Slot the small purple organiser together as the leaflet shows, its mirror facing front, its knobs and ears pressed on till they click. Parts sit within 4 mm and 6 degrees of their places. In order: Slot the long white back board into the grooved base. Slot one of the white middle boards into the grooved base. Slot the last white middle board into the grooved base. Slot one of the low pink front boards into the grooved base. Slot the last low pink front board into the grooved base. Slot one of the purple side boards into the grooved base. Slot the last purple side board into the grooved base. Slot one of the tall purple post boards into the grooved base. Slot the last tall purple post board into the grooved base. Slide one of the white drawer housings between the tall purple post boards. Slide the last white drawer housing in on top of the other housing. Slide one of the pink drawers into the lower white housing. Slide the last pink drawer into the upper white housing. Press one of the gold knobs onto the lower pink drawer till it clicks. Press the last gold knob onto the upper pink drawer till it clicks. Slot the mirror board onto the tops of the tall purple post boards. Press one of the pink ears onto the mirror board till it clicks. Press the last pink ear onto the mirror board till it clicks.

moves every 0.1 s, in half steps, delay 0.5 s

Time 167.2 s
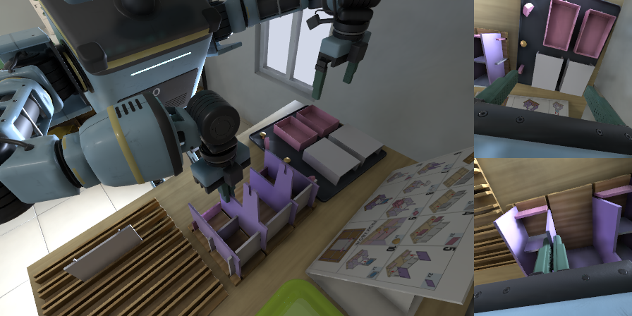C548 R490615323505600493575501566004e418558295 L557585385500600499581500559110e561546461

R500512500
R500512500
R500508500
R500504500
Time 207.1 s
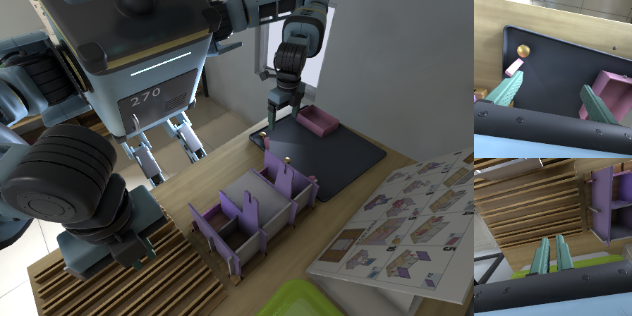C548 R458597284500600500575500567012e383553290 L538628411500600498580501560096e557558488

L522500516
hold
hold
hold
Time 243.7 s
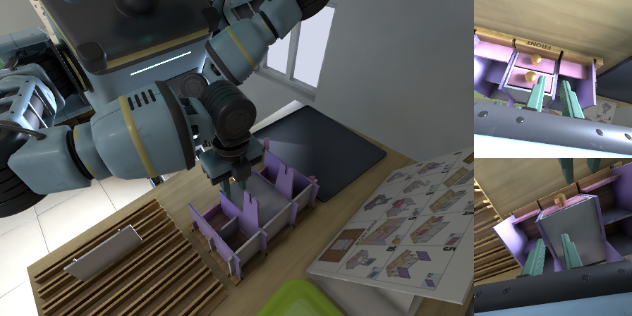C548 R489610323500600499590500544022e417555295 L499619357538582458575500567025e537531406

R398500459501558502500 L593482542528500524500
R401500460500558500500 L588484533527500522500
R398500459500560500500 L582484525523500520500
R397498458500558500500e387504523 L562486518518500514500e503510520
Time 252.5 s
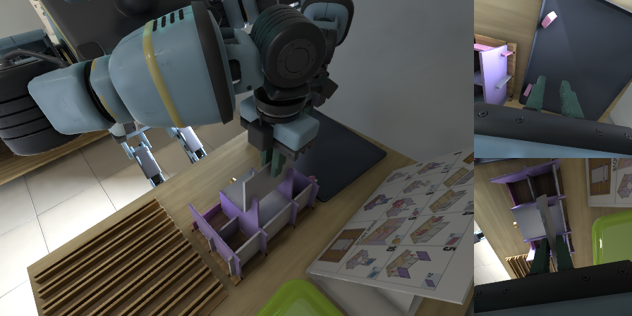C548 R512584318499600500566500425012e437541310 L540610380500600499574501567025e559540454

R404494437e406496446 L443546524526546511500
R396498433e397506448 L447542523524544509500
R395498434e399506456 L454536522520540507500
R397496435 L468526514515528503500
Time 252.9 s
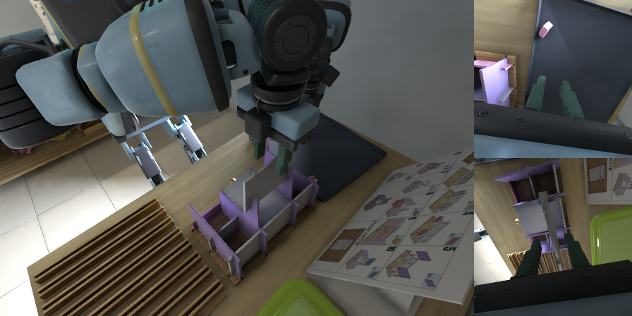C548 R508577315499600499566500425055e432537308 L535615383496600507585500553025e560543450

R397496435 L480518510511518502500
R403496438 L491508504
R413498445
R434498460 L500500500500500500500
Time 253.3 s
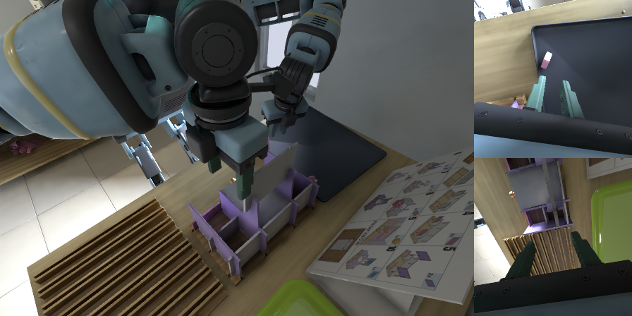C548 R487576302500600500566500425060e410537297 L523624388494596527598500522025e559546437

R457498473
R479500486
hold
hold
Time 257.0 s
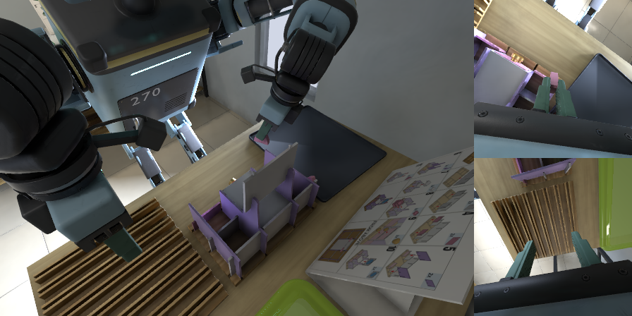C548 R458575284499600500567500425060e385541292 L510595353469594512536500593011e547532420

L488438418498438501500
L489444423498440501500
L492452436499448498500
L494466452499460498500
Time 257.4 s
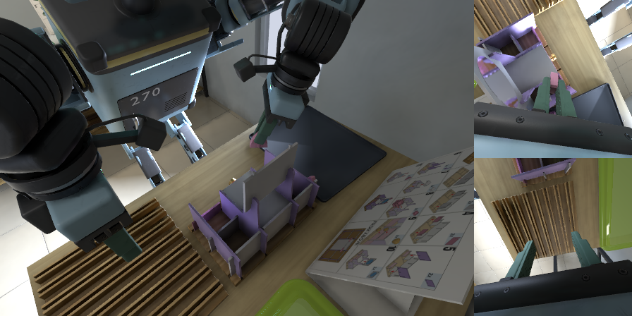C548 R458575284499600500567500425060e385541292 L507582336466594496489500599011e539524413

L497490470500476500500
L499514486500488500500e490498493
L501518494
L500506500
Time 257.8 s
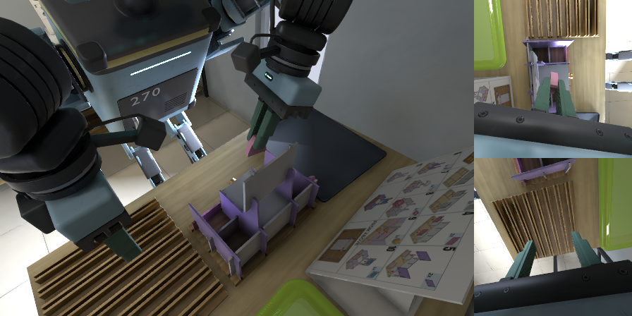C548 R458575284499600500567500425060e385541292 L504569319471594481446500584011e528520405

hold
hold
hold
L499502496
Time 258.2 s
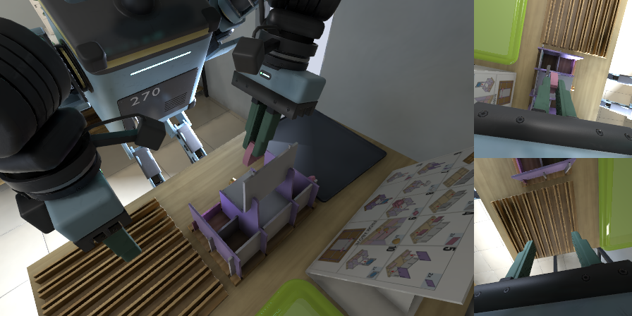C548 R458575284500600500567500425060e385541292 L504568313475594477433501574011e525519403

L501504492
L500506490
L500506490499500498500
L500506490
L501508494
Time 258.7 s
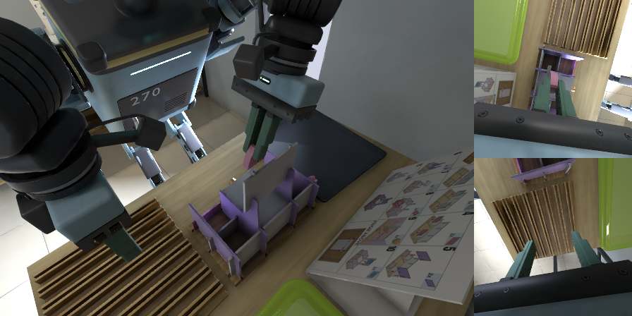C548 R458575284500600500567500425060e385541292 L504568313475594477433501574011e525519403

L500510497
L500510500
L500510500
L500510500
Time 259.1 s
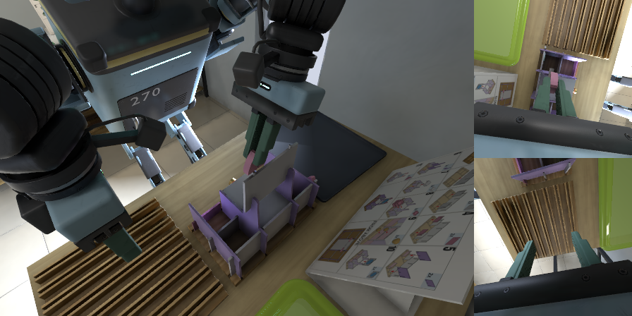C548 R458575284500600500567500425060e385541292 L504569311476594476433501575011e524520401

L500512500
L500512500
L501514502
L500518500
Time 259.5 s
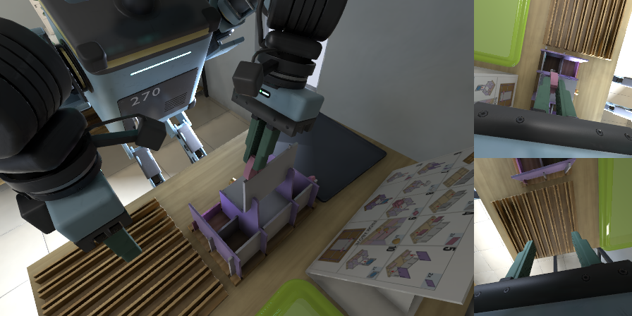C548 R458575284500600500567500425060e385541292 L504572311476594476433502575011e524521401

L500524500
L500526500
L502502499500500500500
hold
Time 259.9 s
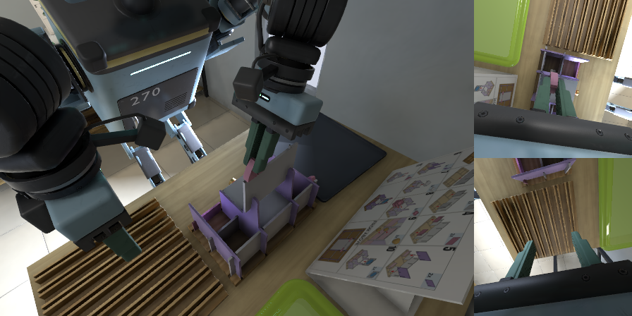C548 R458575284500600500567500425060e385541292 L504573311476594476433502574011e525521401

hold
hold
L500502500500500500500
hold
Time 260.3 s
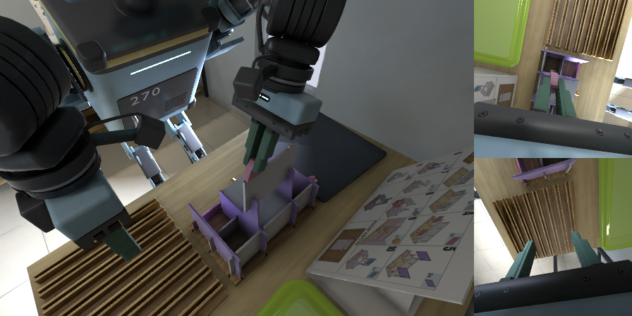C548 R458575284500600500567500425060e385541292 L504573311476594475433502574011e525521401

hold
L498498501
L498494501
L500492500
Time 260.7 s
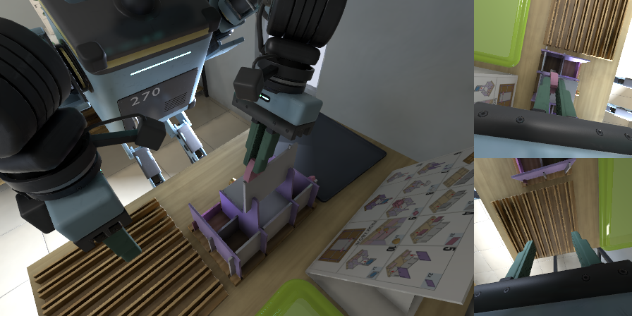C548 R458575284500600500567500425060e385541292 L504573311476594475433502574011e525522401

hold
L500498500502500499500
hold
hold
L500504500
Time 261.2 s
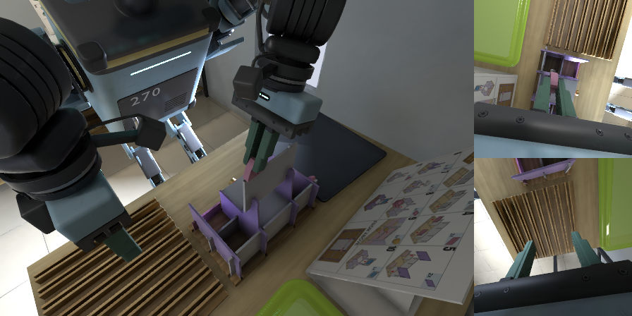C548 R458575284500600500567500425060e385541292 L504572311475594475433502574011e525521401

L500508500
L500508500
hold
hold
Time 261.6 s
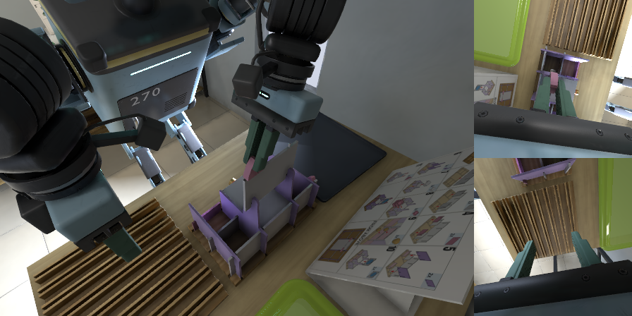C548 R458575284500600500567500425060e385541292 L504572311476594476433502574011e525521401

L500502500500500500513
hold
hold
hold
hold
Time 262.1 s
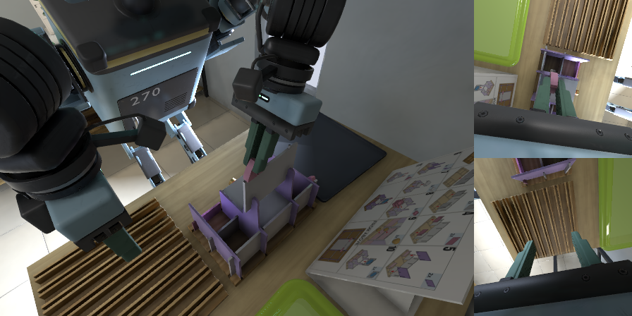C548 R458575284500600500567500425060e385541292 L504573311476594476433502574011e525522401

hold
L500476500
L501452502500498500503
L501446512500494500500
L505462526502488499500
L512498549503474498500e538482549
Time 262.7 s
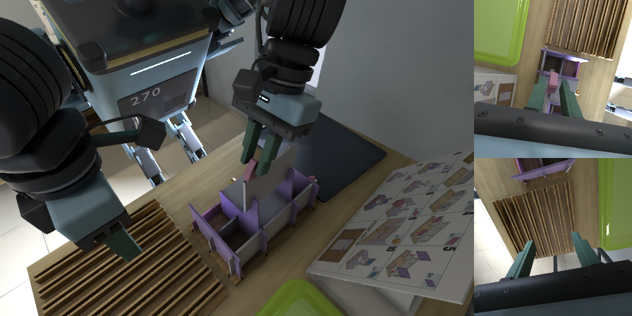C548 R458575284500600500567500425060e385541292 L504573311476594476433502574024e525522401

L517538568503462498500e565498566
L522564581504456499500e576514573
L527574588506452498500e575528571
L534576585506448498500e570544562
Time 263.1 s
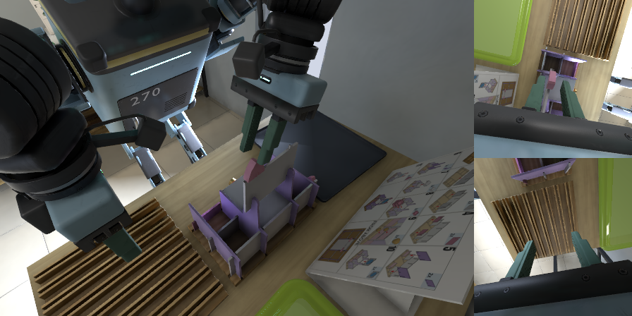C548 R458575284500600500567500425060e385541292 L504564312477594475431502572027e524517404

L542580578506446498500e564550557
L557580568507446500500
L568580559507446500500
L576580547507446500500
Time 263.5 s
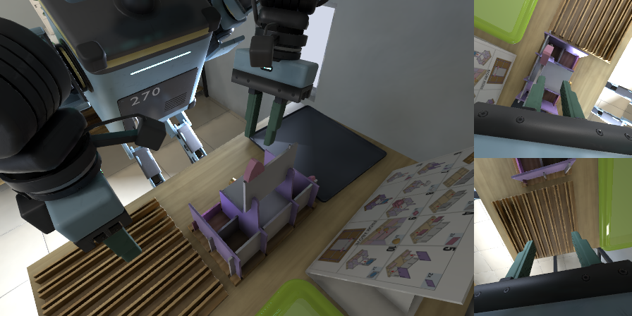C548 R458575284500600500567500425060e385541292 L508573328485595473413501550027e539519419

L583578537507448500500
L590578529508450501500e525540519
L593578522507452502500e527552515
L576588517506460501500
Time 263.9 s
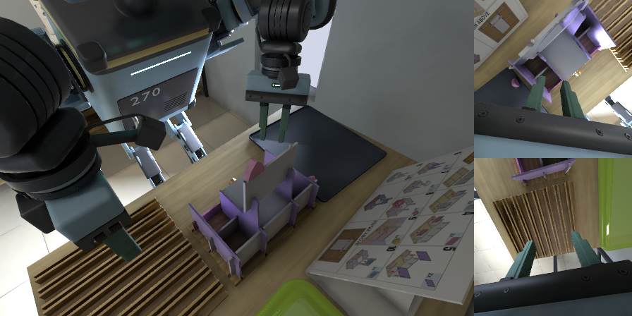C548 R458575284500600500567500425060e385541292 L518590343497596473401501512027e550527431

L553594513503472500500
L528578507502486499500
L510554503
L500528500
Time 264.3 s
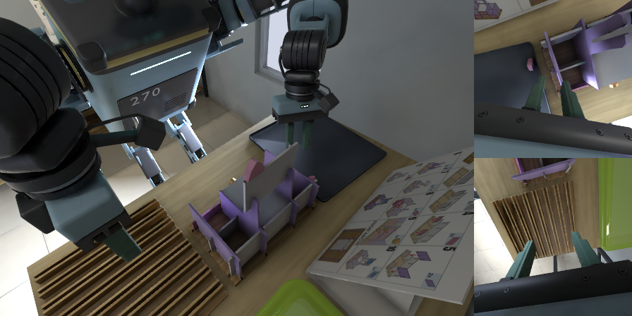C548 R458575284500600500567500425060e385541292 L537607351506598479403500474027e555536435

hold
L500500500500500500500
hold
L500502500
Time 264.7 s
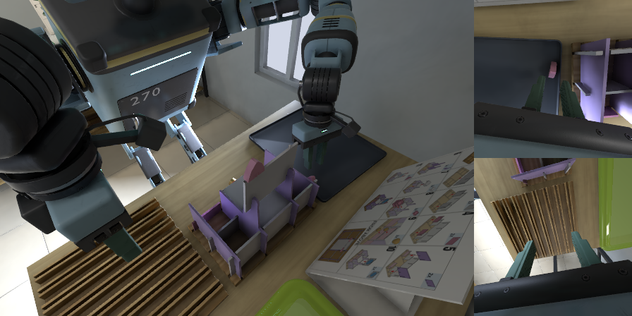C548 R458575284500600500567500425060e385541292 L547625353509598482409501458027e557544434

L501516494
L502534489
L503542490
L504540492
L504524495
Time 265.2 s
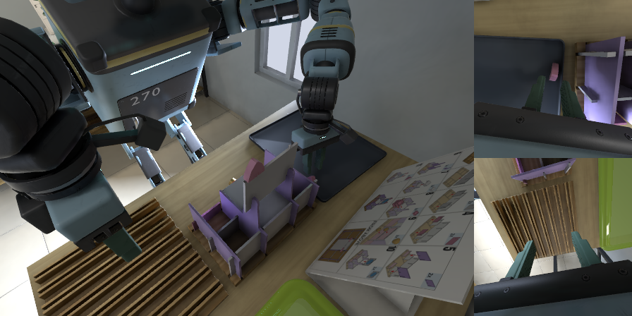C548 R458575284500600500567500425060e385541292 L547627353509598482409501458027e557545433

L499510498
hold
L500500500
hold
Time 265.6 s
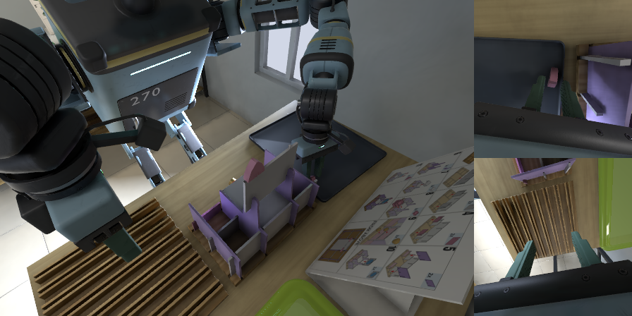C548 R458575284500600500567500425060e385541292 L547635351509598482409501458027e557549430

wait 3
L503498500
hold
L500500500
hold
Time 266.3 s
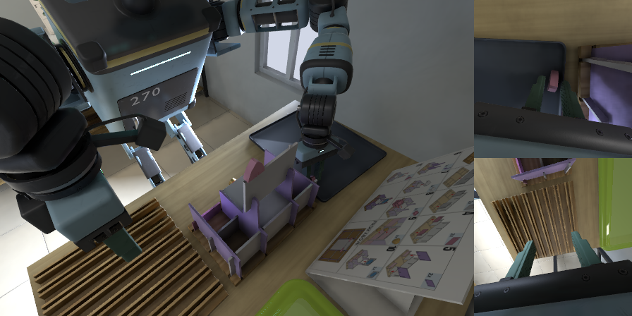C548 R458575284500600500567500425060e385541292 L547636351509598482409501458027e557550430

L500500500500500500473
L500500500
hold
hold
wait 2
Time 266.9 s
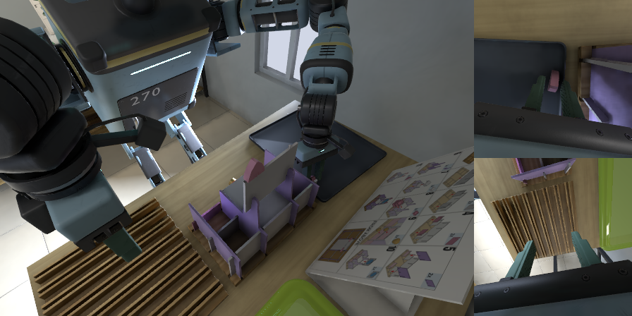C548 R458575284500600500567500425060e385541292 L547636351509598482409501458023e557550430

L500476500e498484504
L497450500500502500500e497472510
L484420502500510500500e496458518
L468404504501522502500e494452522
L448398504500536500500e493450523
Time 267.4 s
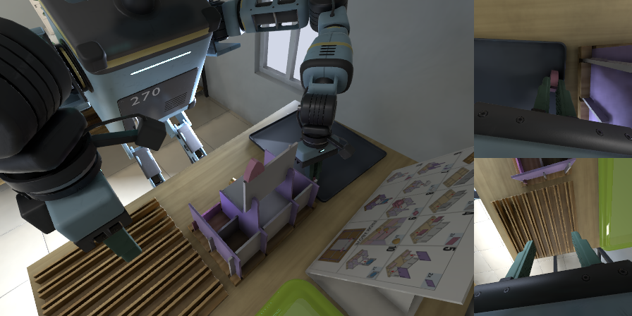C548 R458575284500600500567500425060e385541292 L547636351509598482409501458011e557550430

L430410508500548500500e491460514
L427412503500554500500e489464508
L432412497501556502500e487468500
L439410483501558502500
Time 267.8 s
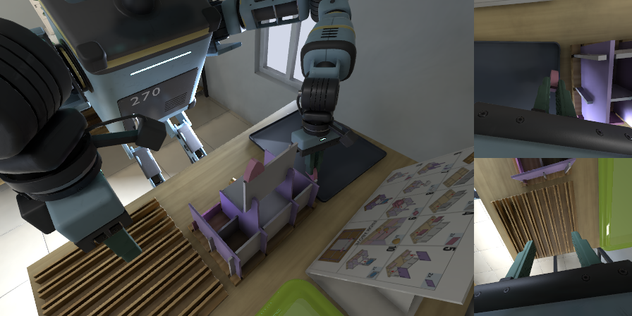C548 R458575284500600500567500425060e385541292 L544620351507598481406500465011e556542433

L451406469500560500500
L465408454500560500500
L476410443500558500500
L487414434500554500500
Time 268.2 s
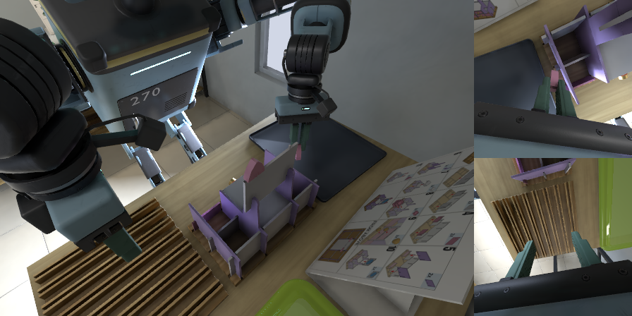C548 R458575284499600500567500425060e385541292 L529601352500598480400501503011e554533435

L495418431500552500500
L498434441500544500500
L500454454499532498500
L502486473499520498500
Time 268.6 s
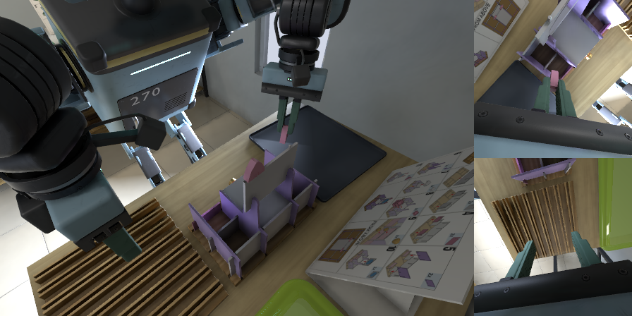C548 R458575284499600500567500425060e385541292 L521581343492598482411501545011e549529427

L502510486500510500500e490500487
L501514494e498500497
hold
hold
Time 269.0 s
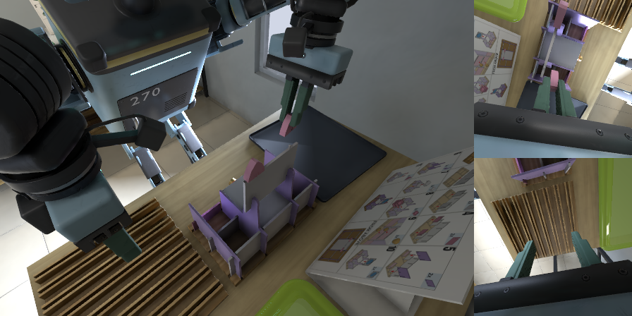C548 R458575284499600500567500425060e385541292 L520566330487598486430501571011e541528413

hold
L502502499
L501504494
L500506490
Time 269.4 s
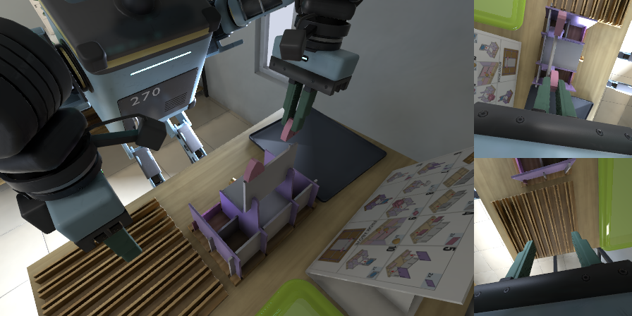C548 R458575284500600500567500425060e385541292 L520568329486598486433501574011e540528411

L500508490
L500508490
L500506490
L501506494
L502508499
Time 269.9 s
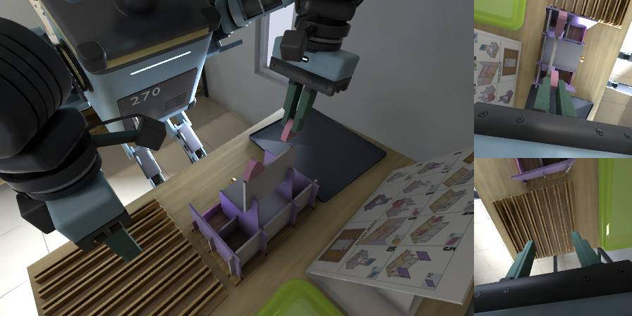C548 R458575284500600500567500425060e385541292 L520568328486598486433501574011e539529410

L500510500
L500512500
L500512500
L500512500
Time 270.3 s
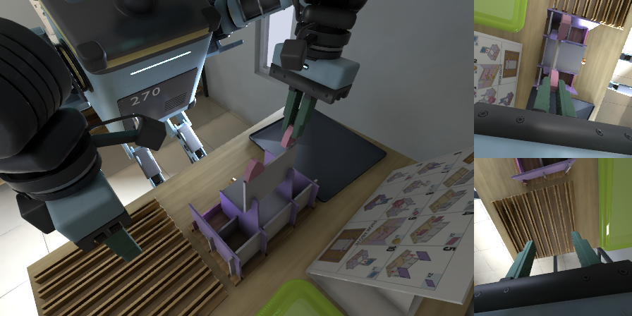C548 R458575284500600500567500425060e385541292 L520570326486598486433501574011e539530409

L500512500
L501512502
L500518500
L500522500
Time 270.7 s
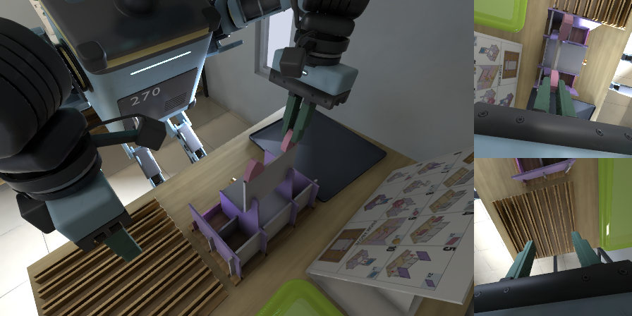C548 R458575284500600500567500425060e385541292 L520572326486598486433501574011e539531409

L500526500
hold
L502502499500500500500
hold
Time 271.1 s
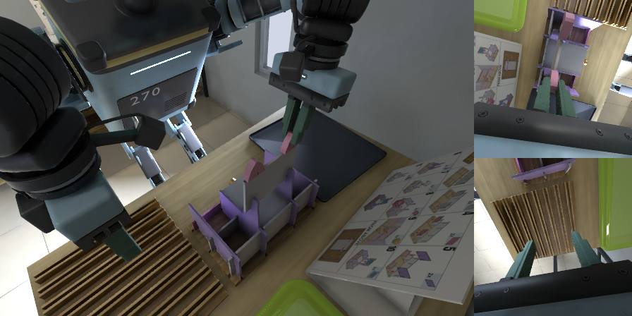C548 R458575284500600500567500425060e385541292 L520573326486598485433502574011e540531409

hold
hold
hold
hold
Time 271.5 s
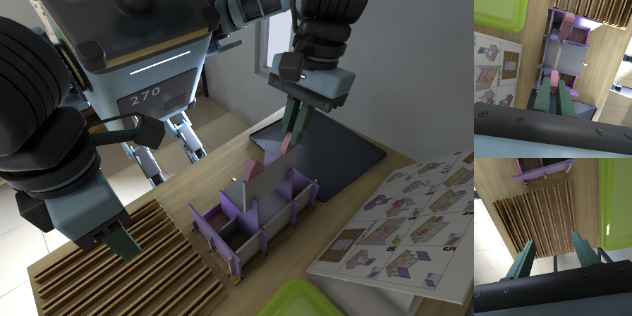C548 R458575284500600500567500425060e385541292 L520573326486598485433502574011e540531410

L500498500503500500500
L500494500
L499492498
hold
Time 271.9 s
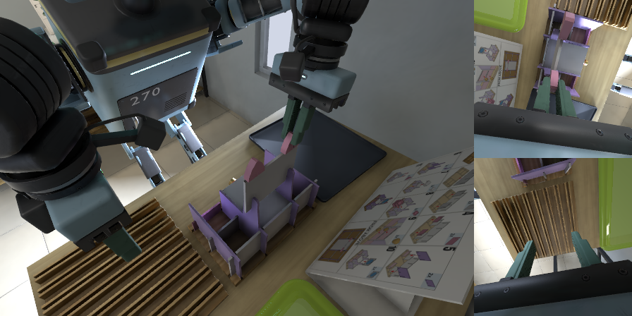C548 R458575284500600500567500425060e385541292 L520573326486598485433502574011e540531410

hold
hold
L500504500
L500508500
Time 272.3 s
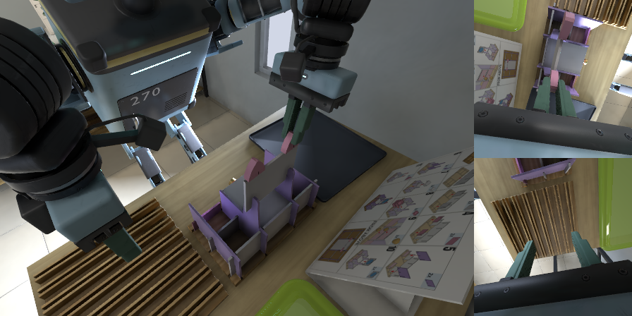C548 R458575284500600500567500425060e385541292 L520572326486598486433501574011e540531409

L500508500
hold
hold
L500502500500500500513
hold
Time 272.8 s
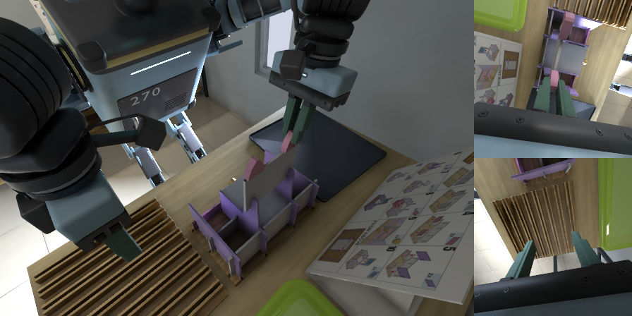C548 R458575284500600500567500425060e385541292 L520573326486598486433501574011e540531409

hold
hold
hold
hold
L502480503500500500540
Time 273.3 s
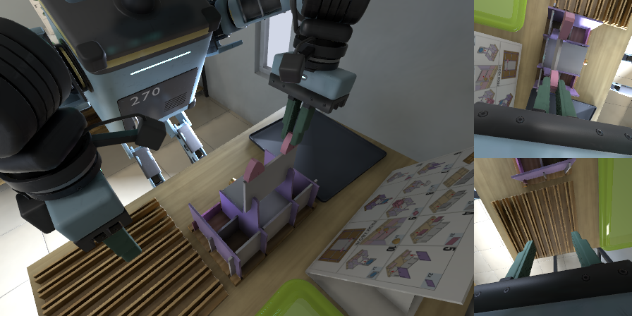C548 R458575284500600500567500425060e385541292 L520573326486598486433501574019e540531409

L508462511500500500540
L525466536500500500540
L544484564500500500535
L564496590
L574500604e554504604
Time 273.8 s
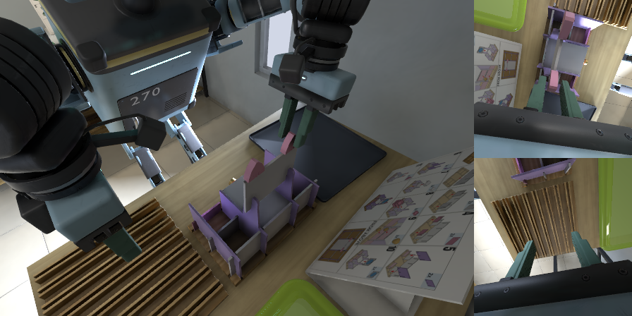C548 R458575284500600500567500425060e385541292 L521572326486598486433501574031e540531409

L572502604e544504604
L566502596
L551502574
L535500549
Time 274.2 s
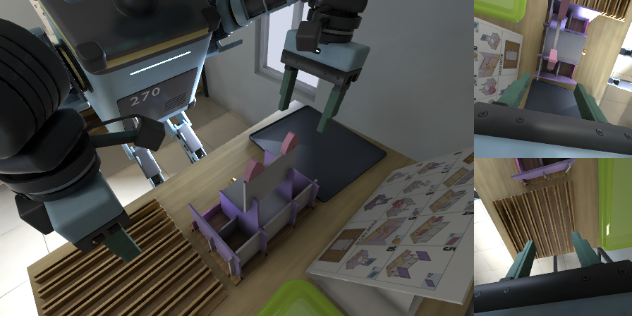C548 R458575284500600500567500425060e385541292 L529567339486598486433501574080e547530422

L515500523
L505500506
L500500500
hold
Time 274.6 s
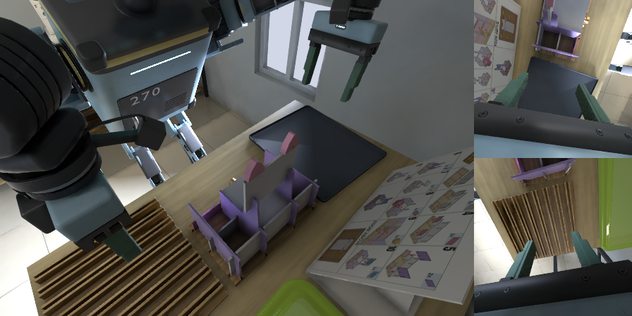C548 R458575284500600500567500425060e385541292 L543568359486598486433501574080e555532442

hold
hold
hold
hold
